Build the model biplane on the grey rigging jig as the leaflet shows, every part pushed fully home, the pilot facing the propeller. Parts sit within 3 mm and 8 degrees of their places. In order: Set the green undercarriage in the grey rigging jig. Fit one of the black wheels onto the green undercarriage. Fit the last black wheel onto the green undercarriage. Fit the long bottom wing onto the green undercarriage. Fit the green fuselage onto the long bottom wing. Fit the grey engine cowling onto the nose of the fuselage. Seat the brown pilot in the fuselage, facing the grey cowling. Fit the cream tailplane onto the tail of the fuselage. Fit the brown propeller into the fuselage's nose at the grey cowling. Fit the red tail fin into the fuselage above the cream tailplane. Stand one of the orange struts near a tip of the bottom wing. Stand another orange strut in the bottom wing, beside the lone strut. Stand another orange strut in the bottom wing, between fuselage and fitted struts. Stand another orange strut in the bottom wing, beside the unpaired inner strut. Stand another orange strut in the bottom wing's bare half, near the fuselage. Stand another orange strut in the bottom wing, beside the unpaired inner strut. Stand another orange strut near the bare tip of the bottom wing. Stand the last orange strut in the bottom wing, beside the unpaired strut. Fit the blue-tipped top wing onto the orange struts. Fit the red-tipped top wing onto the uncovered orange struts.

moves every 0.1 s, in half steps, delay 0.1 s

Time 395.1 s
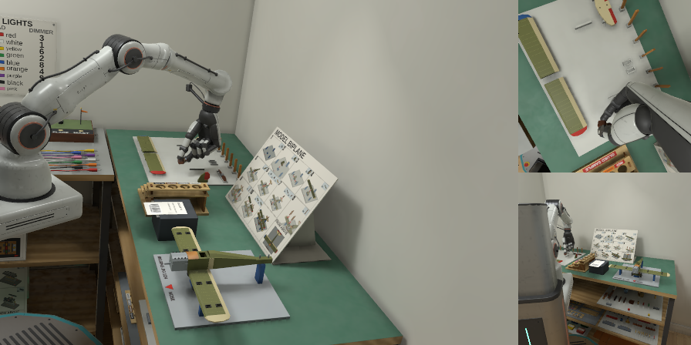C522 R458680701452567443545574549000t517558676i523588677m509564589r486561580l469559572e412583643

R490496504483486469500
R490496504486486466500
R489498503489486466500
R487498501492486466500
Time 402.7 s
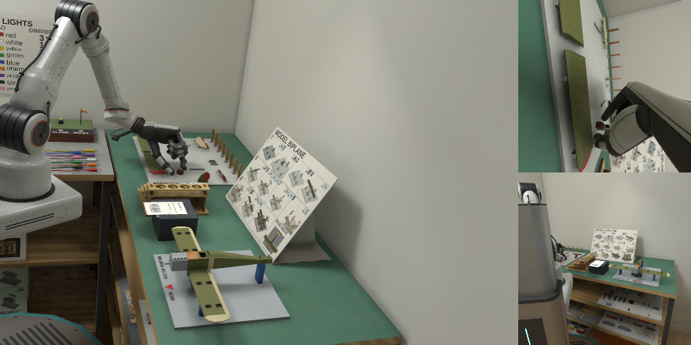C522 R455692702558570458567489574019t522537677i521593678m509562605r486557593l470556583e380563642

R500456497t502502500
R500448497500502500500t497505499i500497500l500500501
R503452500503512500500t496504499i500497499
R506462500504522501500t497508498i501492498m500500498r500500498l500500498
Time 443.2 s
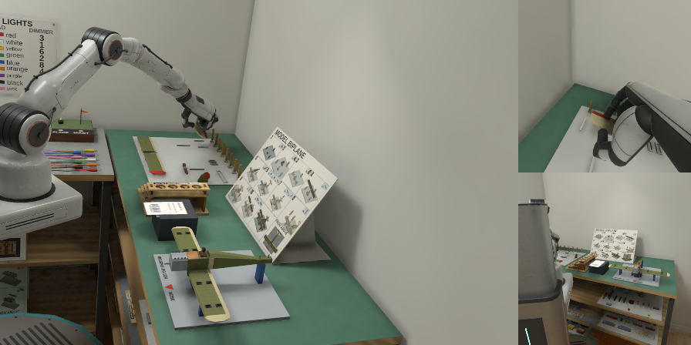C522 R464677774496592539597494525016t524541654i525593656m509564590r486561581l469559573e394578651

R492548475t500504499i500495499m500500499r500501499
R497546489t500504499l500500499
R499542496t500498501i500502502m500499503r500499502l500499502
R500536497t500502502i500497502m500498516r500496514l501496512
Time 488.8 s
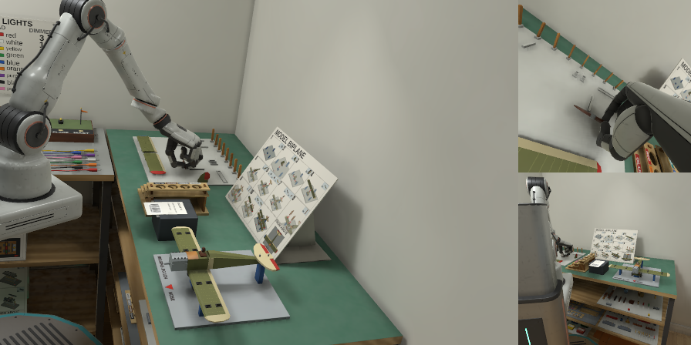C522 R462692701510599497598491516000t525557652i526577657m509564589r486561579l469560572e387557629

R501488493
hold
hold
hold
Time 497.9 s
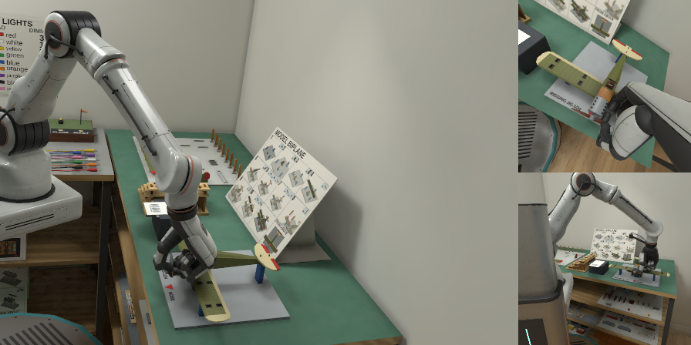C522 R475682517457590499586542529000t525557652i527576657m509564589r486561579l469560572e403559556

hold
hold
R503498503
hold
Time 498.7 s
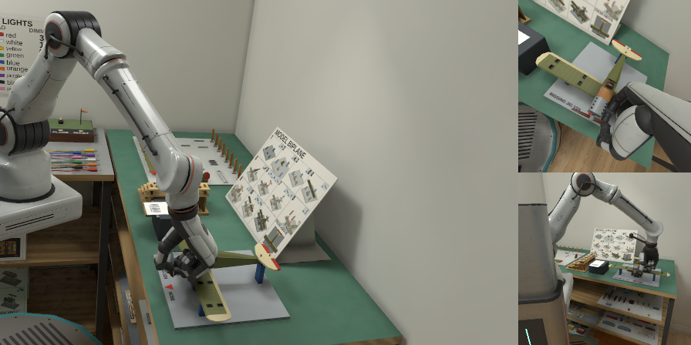C522 R475682518457590499586541529000t525557652i527575657m509564589r486561579l469560572e403559556

hold
R494500500
R486500497
R482498496
R483496497
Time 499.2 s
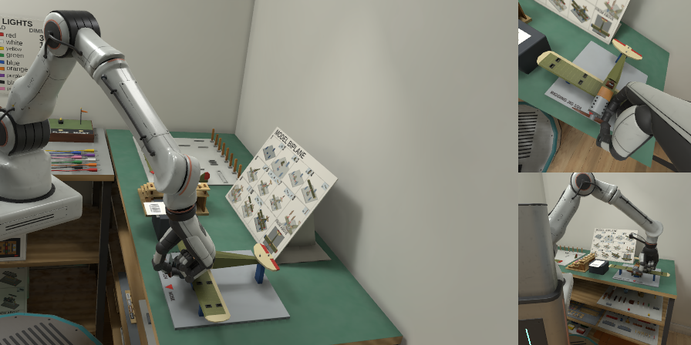C522 R473682517457590499586541528000t525557652i527576657m509564589r486561579l469560572e402558556

R490498499
hold
R499498501
hold
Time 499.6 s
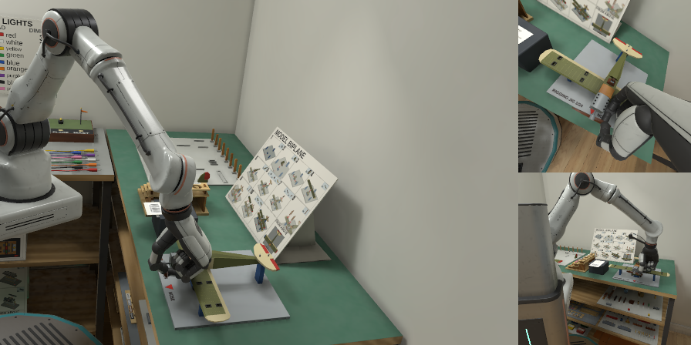C522 R472682516457590499586542528000t525557652i527576657m509564589r486561579l469560572e402558556

hold
R497498500500500497500
R497498500501500493500
R497498500500500492500
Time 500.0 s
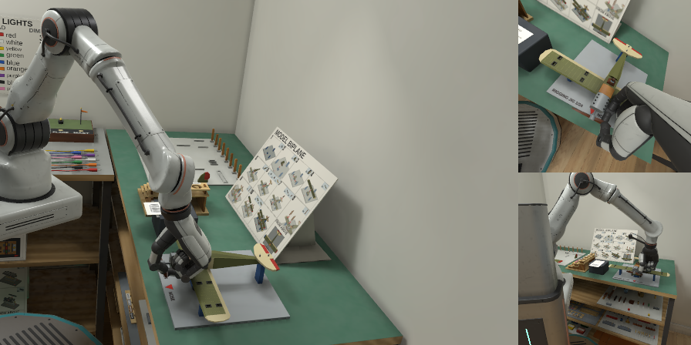C522 R472682516459591499587539528000t525557652i527575657m509564589r486561579l469560572e401557557

R497498500500500492500
R496498501501500493500
R497498500500500494500
R499500501500500494500
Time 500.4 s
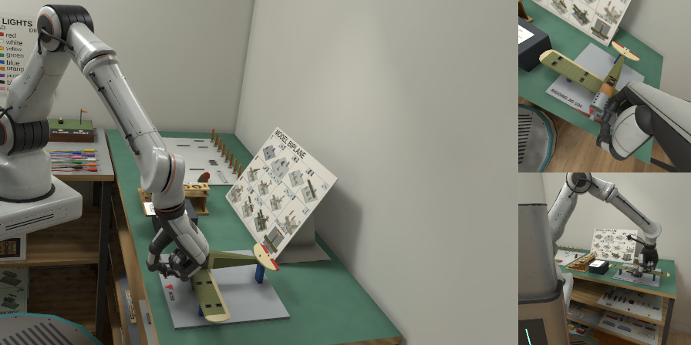C522 R472682516464593499589535528000t525557652i527575657m509564589r486561579l469560572e399556557

R497498503501500493500t502507500
R496498501500500492500
R497498500500500492500
R497498500501500493500
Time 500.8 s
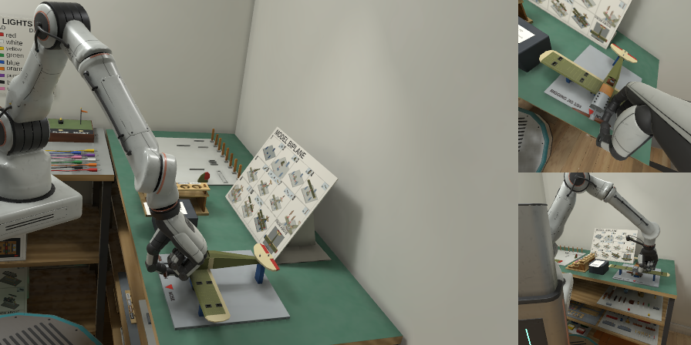C522 R472682516469595500591529529000t525557652i527575657m509564589r486561579l469560572e397555557

R497498500501502493500
R496500501500502494500
R496500501500500494500
R499498501
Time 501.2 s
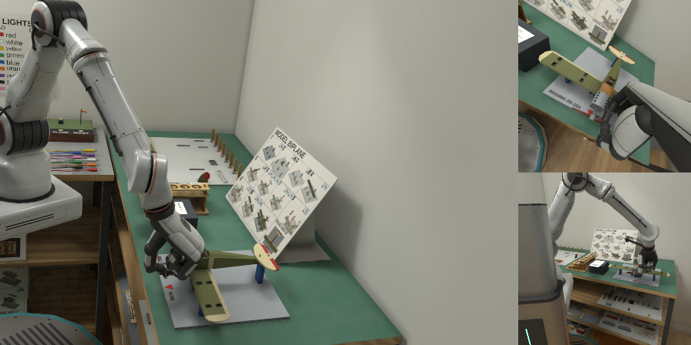C522 R472682516474596500593525528000t525557652i527575656m509564589r486561579l469560572e395554558

hold
R503498503
hold
R503498503t502508498i503483487
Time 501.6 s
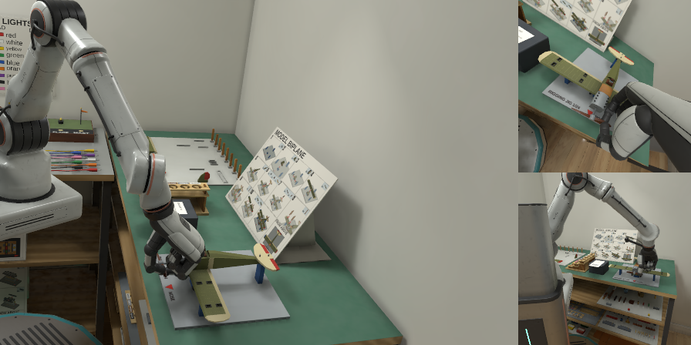C522 R472682516474597501593525528000t525556654i528574655m509564589r486561579l469560572e395554558

R503498503
hold
hold
hold
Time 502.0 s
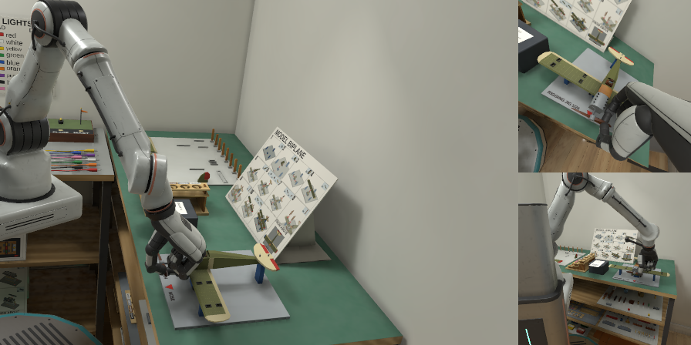C522 R473682516474597501593525528000t525555654i527574655m509564589r486561579l469560572e395554557

hold
hold
R500498503
R501498504
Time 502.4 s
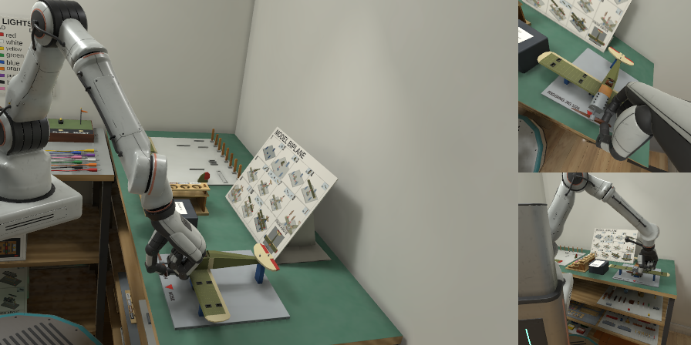C522 R473682516474597501593525528000t525555654i527574655m509564589r486561579l469560572e395554558

Rt503510497i503485488
hold
hold
hold
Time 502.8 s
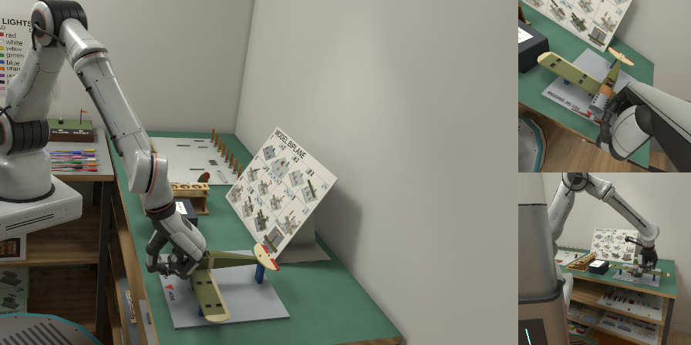C522 R473682516474597500593525528000t525555654i527574655m509564589r486561579l469560572e395554558

hold
R507500504
R513500507
R516498507
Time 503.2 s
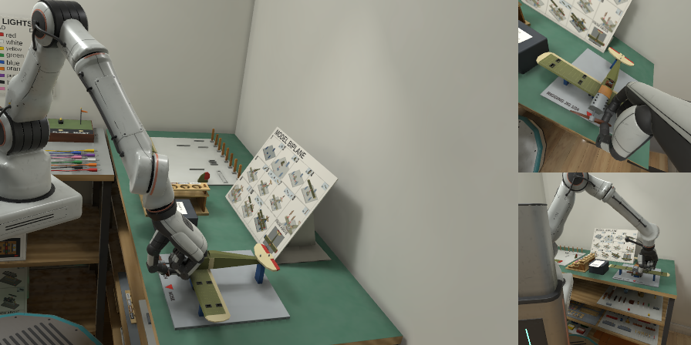C522 R474682517474597501593525528000t525555654i527574655m509564589r486561579l469560572e396555557

R513498507
R507498504
hold
hold
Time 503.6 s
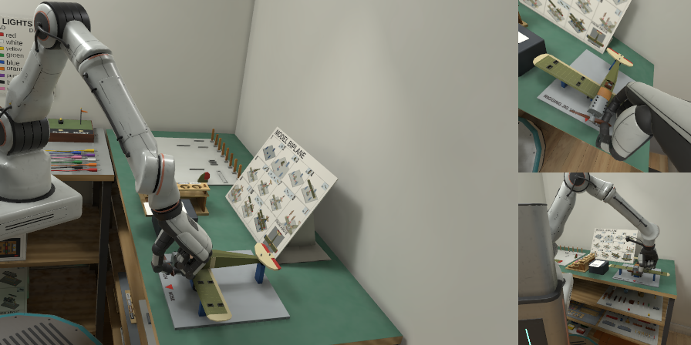C522 R476682517474597501593525528000t525555654i527574655m509564589r486561579l469560572e397555557

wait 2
R493498501
R487498499i503486489
R484498496
R484498496
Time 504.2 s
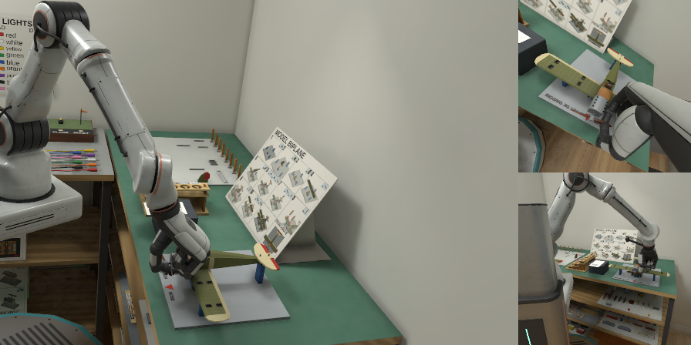C522 R474682517474597500593525528000t525555654i527574655m509564589r486561579l469560572e396554558

hold
R496498501
hold
hold
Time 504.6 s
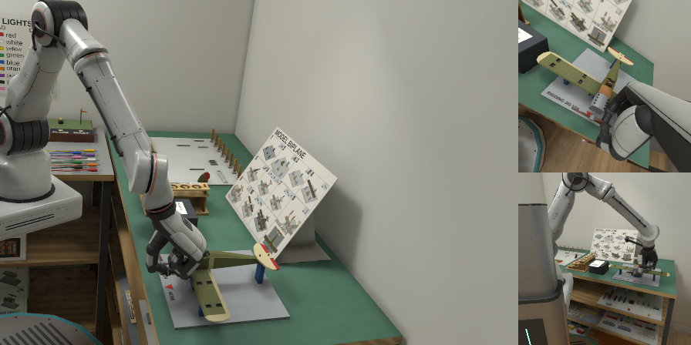C522 R473682516474597500593525528000t525555654i527574655m509564589r486561579l469560572e396554558

R499498501497500500500
R497498500496502501500
R496498501497504503500
R496500501494504503500t503511496i503486490
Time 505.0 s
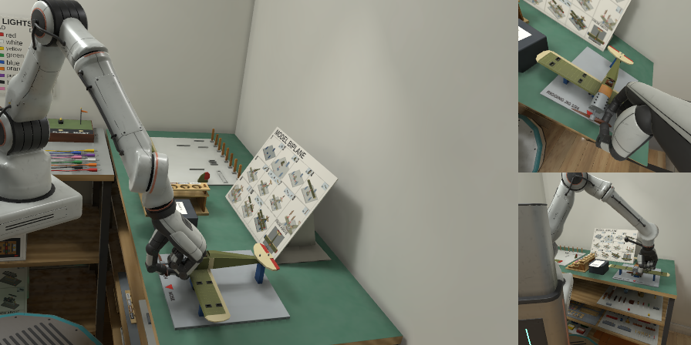C522 R473682516473596499593526526000t525555654i527574655m509564589r486561579l469560572e395554558

R497500500494504503500
R497498500496504501500
R497498500496504501500
R496498501496504501500
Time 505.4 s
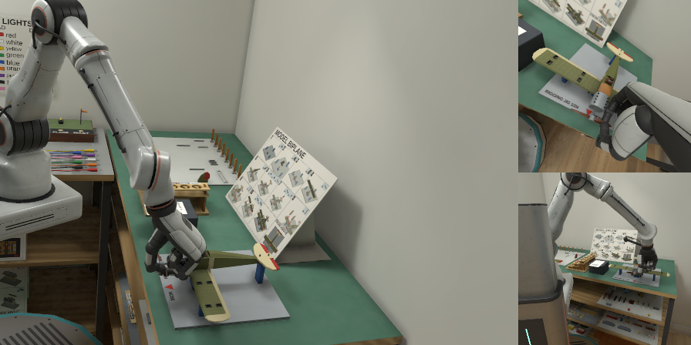C522 R472682516472596497593528522000t525555654i528574655m509564589r486561579l469560572e395553560

hold
R499498501499500501500
R501500501
R504500504
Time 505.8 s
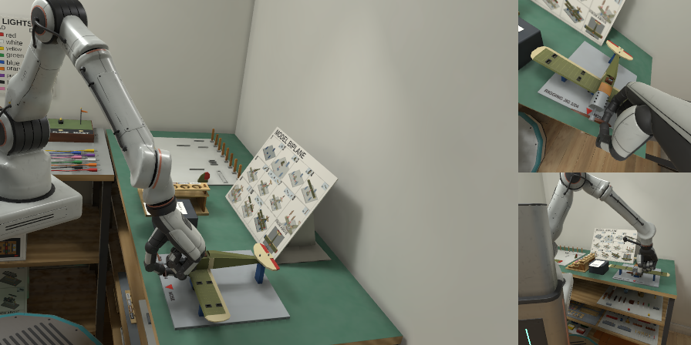C522 R472682515471595496593530521000t525555654i528574655m509564589r486561579l469560572e395553560

hold
R503498503
hold
hold
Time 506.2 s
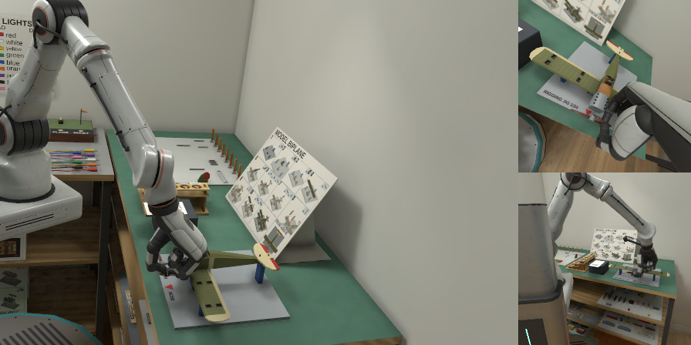C522 R473682516471595496593530521000t525555654i528574655m509564589r486561579l469560572e395553560

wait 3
R504498504
R513498507
R516498507
R513500507
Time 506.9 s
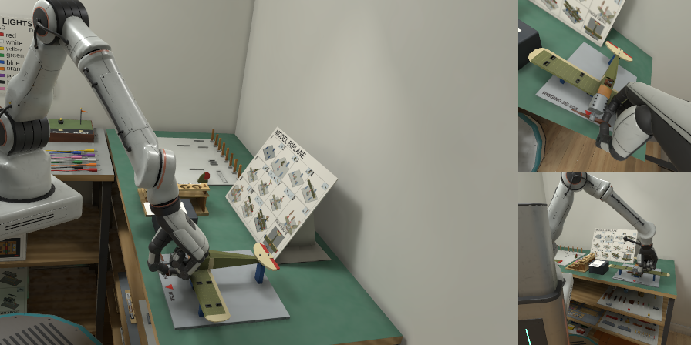C522 R475682517470595496593530521000t525555654i528574655m509564589r486561579l469560572e396554560

Rt503512495i502487491
hold
hold
hold
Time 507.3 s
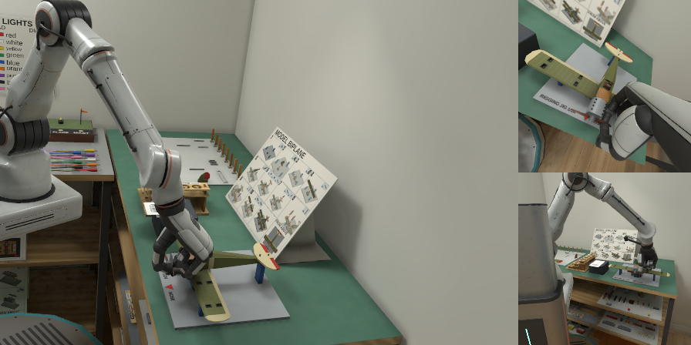C522 R476682517470595496593530521000t525555654i528574655m509564589r486561579l469560572e397554560

hold
R500498503
hold
R501498501
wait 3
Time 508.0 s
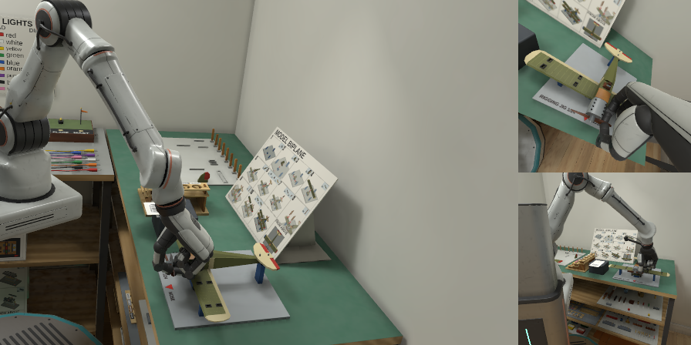C522 R476682517471595496593530521000t525555654i528574655m509564589r486561579l469560572e397554560

hold
Rt502506498i501493496
Rt500500501i500499500
Rt500499500i500501500
Rt500499499i500501499
Rt500498499i500502499
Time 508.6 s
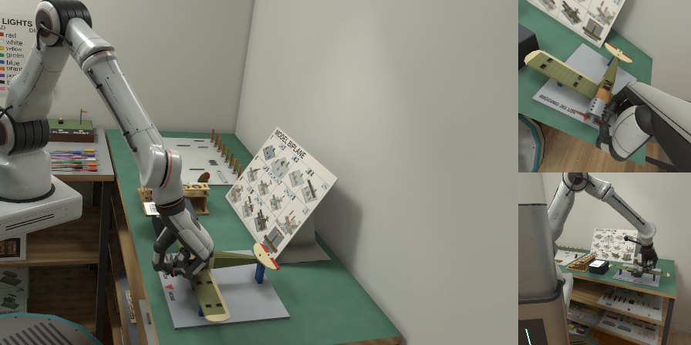C522 R476682517471595496593530521000t524553654i528576655m509564589r486561579l469560572e397554560

Rt501497500i500502500
Rt501496500i500503500
Rt500498500i499505500m500499504r500499502l500499502
Rt500500501i499505501m500498509r500500505l501496504
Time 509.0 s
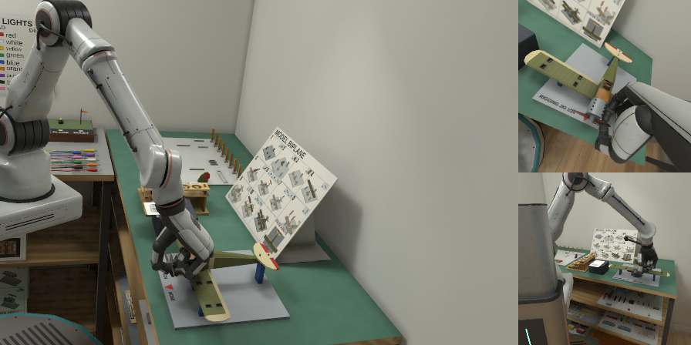C522 R476682517471595496593530521001t525550654i527580655m509563590r486561580l469559573e397554560

Ri498503501m500497510r500498505l500498506
Ri499502501m500500509r500495506l500499504
Rt499500500r500496506l501500502
Rm500500503l501500502
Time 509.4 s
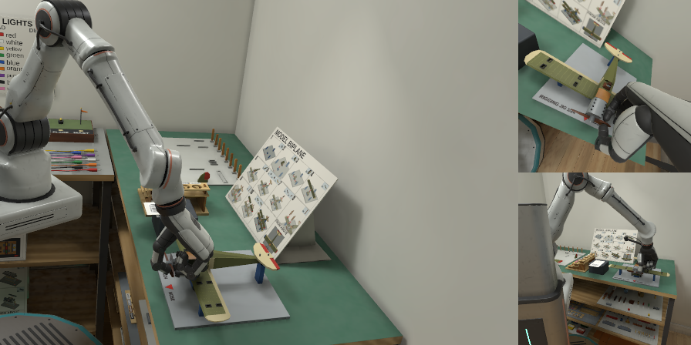C522 R476682517471595496593530521000t525550655i526582656m509562602r486556588l469557578e397554560

Rm500500502r500500503l501500502
Ri499501501r500501502l500500502
R499494501r500501502l500500502
R499488501l500500502
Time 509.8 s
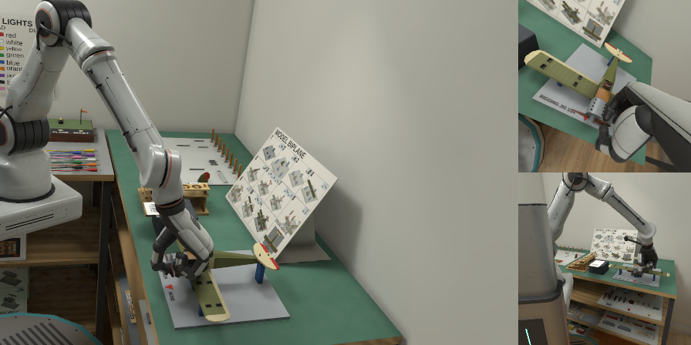C522 R476682517471595496593530521001t524550655i525583657m509561603r486557592l469556581e397554560

R499480501m499500501r500500501l500500502
R500472503m499500502r500500501
R500462503r500500501l501499502
R499450501
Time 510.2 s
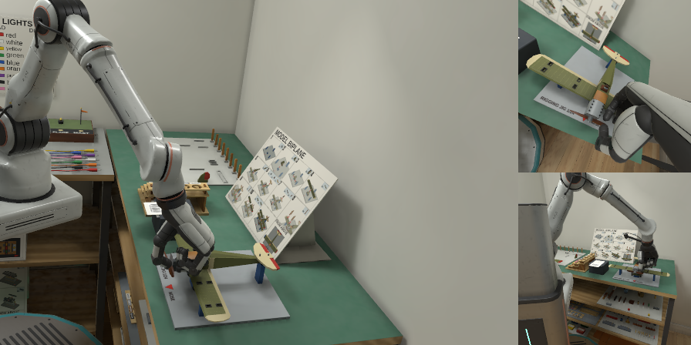C522 R476676517471596496593529521001t524550655i525584657m509561605r486557593l469556583e395552562

R499450501r500500501
R499458501
R499474501
hold
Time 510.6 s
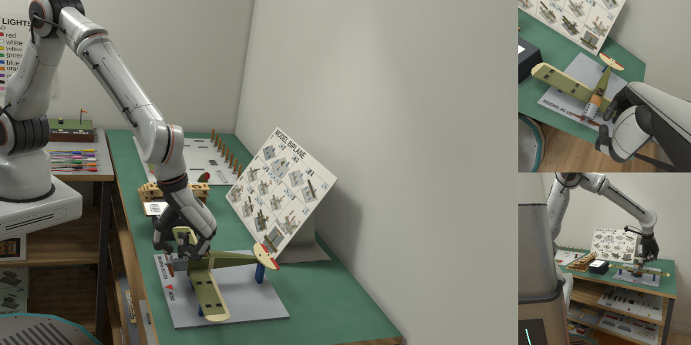C522 R476667517471596495593529521001t524550655i525584657m509561605r486557594l470555584e391550564

Ri501500500
R499500501
hold
R499492501i499500500
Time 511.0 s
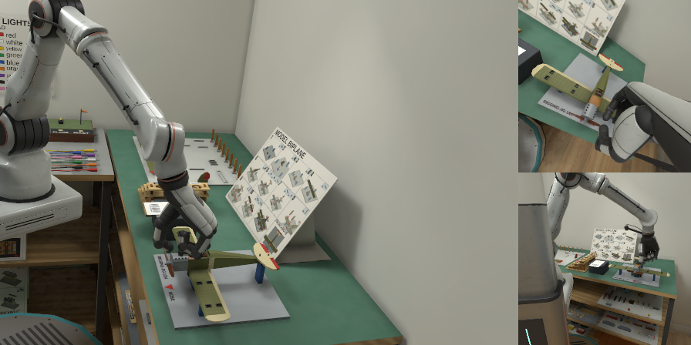C522 R476667517471595496593530521001t524550655i526584657m508561605r486557594l470555584e392550564

R499482501
R499470501
R499462501
R499462501
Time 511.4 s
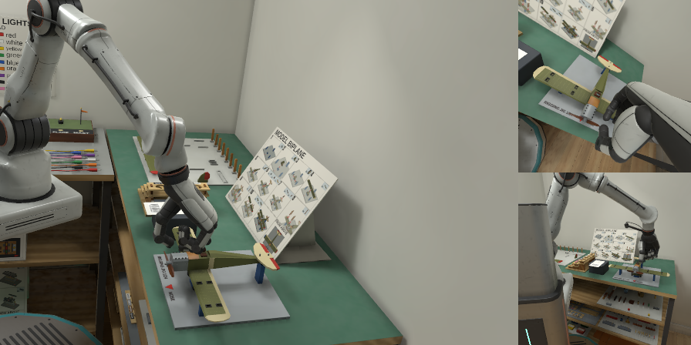C522 R476662517471596496593529521001t524550655i525584657m509561605r486557594l470555584e390549565

R499468501
R500480503i500499500
R500490503
Ri501499499
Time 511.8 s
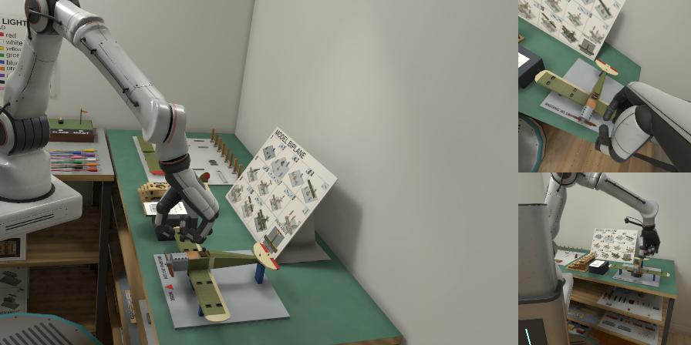C522 R476657517471596496593530521001t524550655i525584657m509561605r486557594l470555584e389549566

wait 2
Rt500498502i499502503
Rt500489511i496516515
Rt500470521i495539522
Rt500453519i496553514
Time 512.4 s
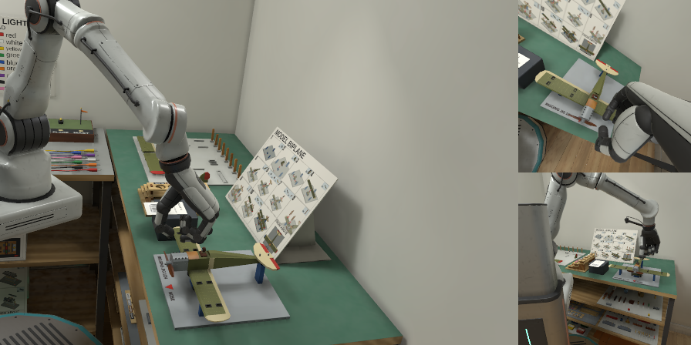C522 R476657517471595496593530521015t524542663i523596669m508561605r486557594l470555584e389549566

Rt500450508i499542503
Rt498467499
Ri501508498
Rt498495498
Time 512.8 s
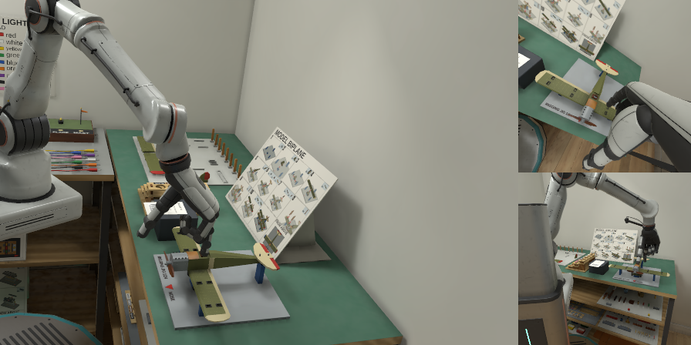C522 R476657517471595496593530521095t523487676i521646677m508561605r486557594l470555584e389549566

hold
Rt499499500
Rt500502501i500498501
R499486507t500513502i500487502
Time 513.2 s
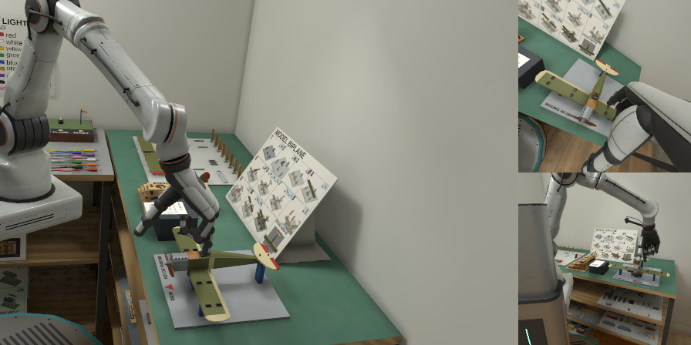C522 R476657517471595496593530521100t521484675i522648676m508561605r486557594l470555584e389549566

R499466513499502499500t500517502i500482502
R499462538496510499500i500487500
R500476574494518497500t500509500i500490500
R503490599492522497500t500509499i500489500
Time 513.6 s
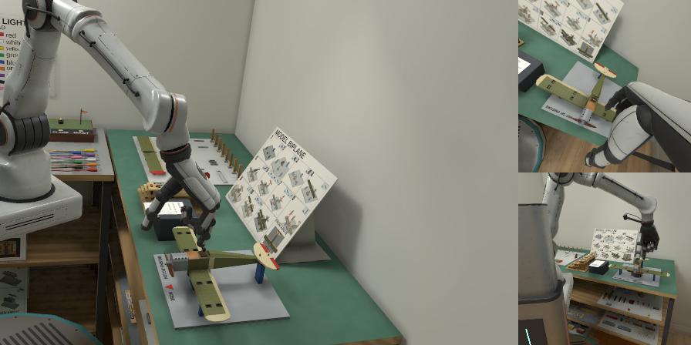C522 R476652523471596496594529516073t521501677i522630678m508561605r486557594l470555584e383546573

R503496605492524497500t500510499i500488500
R503498607493524496500t500510500i500489500
R501498609493524496500t500511500i500488500
R503498607493526496500t500511500i500488500
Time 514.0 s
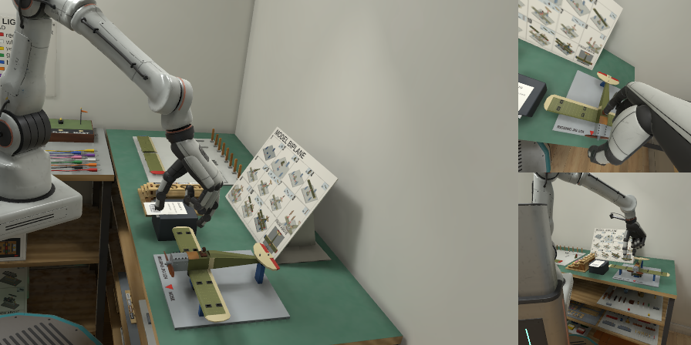C522 R477651545473596494596527496053t522514677i522615678m508561605r486557594l470555584e372543583

R503498607493526496500t500510500i500488500
R503498607493524496500t500510500i500488500
R503498607493524496500t500510500i500487500
R503500607493526496500t500510500i500487500
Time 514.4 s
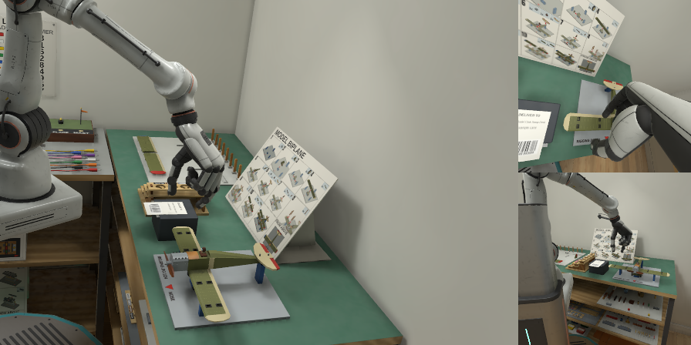C522 R477651568474596493594524477031t522528677i522599678m508561605r486557594l470555584e366542587

R503500607493526496500t500511500i500488500
R504500606494526497500t500511500i500493500
R504500606494526497500t500511500
R503500605494524497500t500502499i500496498
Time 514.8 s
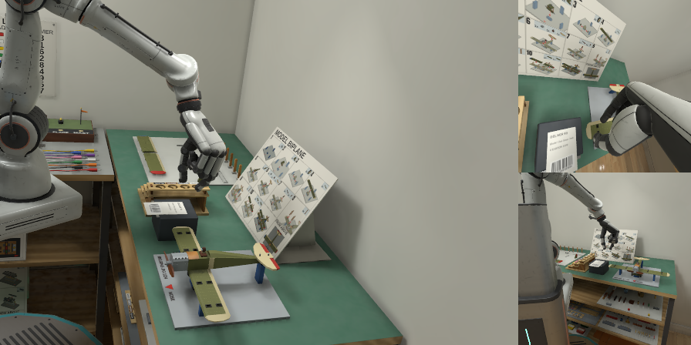C522 R478651592476597492588518457011t522541677i522586679m508561605r486557594l470555584e369542589

R503500605494524497500t501508497i502488496m500500497r500500497l500500498
R504500606496526499500t500503500i500501500m500501500r499500500l500500501
R503502607494526500500t500506499i500497499m500500499r500500499l500500499
R503502605494524500500t500512497i501490497m500500496r500501497l500501497
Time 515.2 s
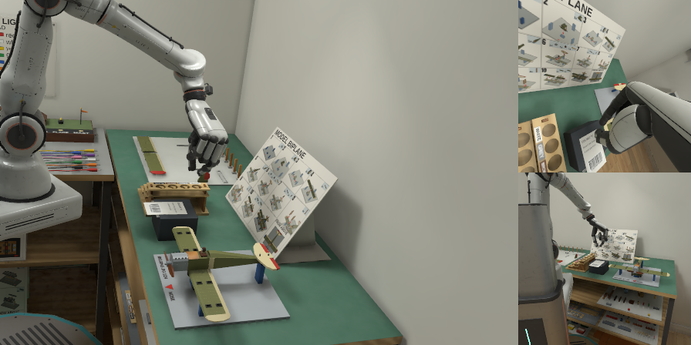C522 R479651615477597490579512439002t522548676i523581677m509562604r486557593l470555584e380544597

R503502605493524499500t501517494i503483494r500500496l501501496
R503500607494526497500t501511497i502491497m500500495r500500496l501501496
R501502606496526499500t499492503i498513504m500500503r500500503l500500503
R503502602494526500500t499491503m500499505r500500503l500499502
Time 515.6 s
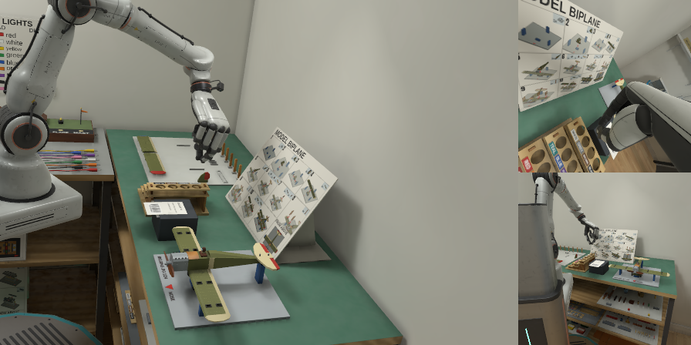C522 R479651638479597488566505425000t522556674i525573675m509562599r486557589l470557580e392550610

R503502602494524500500l500500502
R503502605494524500500t500497501m500500502r500500502l501500502
R503502602494526500500
R504504598494524500500
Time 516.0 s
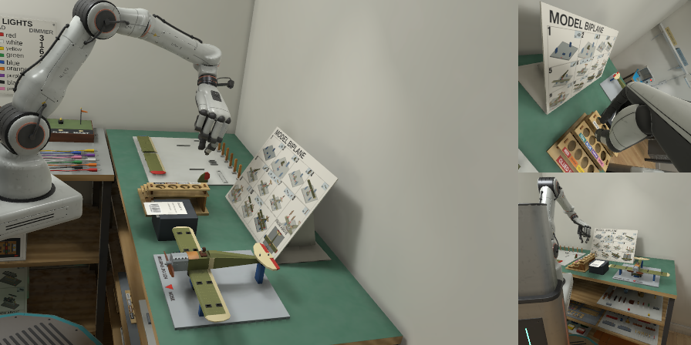C522 R480651661478597486551499414005t521547676i522585678m509561605r486557593l470556584e403563628

R503506591496522499500l500499501
R501510581496520499500
R501522569497518500500
R503536559499516501500
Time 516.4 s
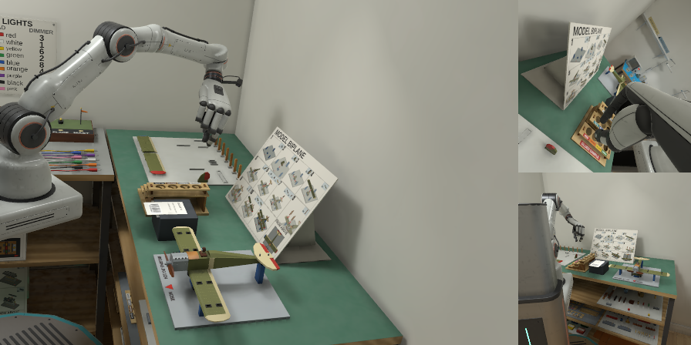C522 R480652681479597485536493407005t521547677i522585678m509562605r486557594l470555585e411583644

R503550548499512501500
R503560534500508503500
R503564517501504501500
R503560506501502501500
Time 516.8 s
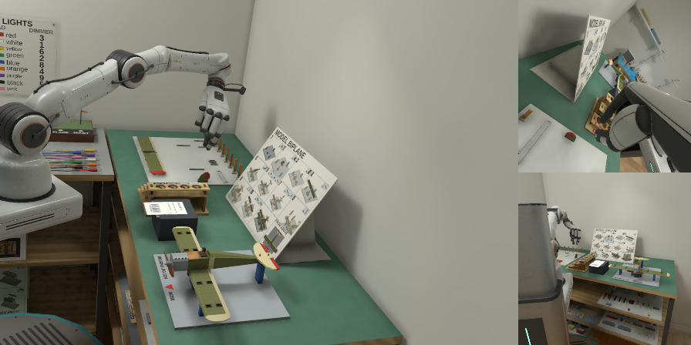C522 R480663691478596484528491404005t521547677i522585678m509562605r486557594l470555585e415600651

R503558500
R503558497
R500548497503500500500
R500542497
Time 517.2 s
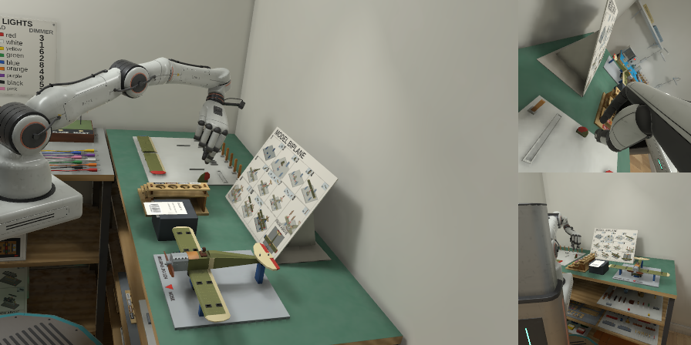C522 R480676691477596484527491404005t521547677i522585678m509562605r486557594l470555585e416604652

R501524499
R501508499
hold
hold
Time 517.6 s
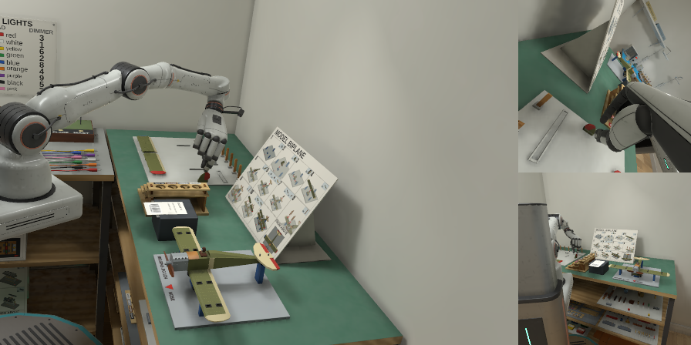C522 R480681691477596485527491404005t521547677i522585678m509562605r486557594l470555585e416605653

hold
hold
R499498496
hold
R499498496
